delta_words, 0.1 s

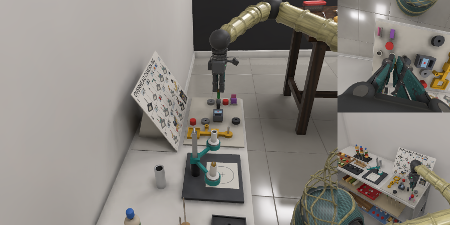R 183 641 1151, 0 100 0, -28 0 -96, 8. Camera 1529, -4 55 83, 100 8 0

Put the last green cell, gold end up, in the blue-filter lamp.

R left 5 up 37 near 32 tipaway 0 close 3
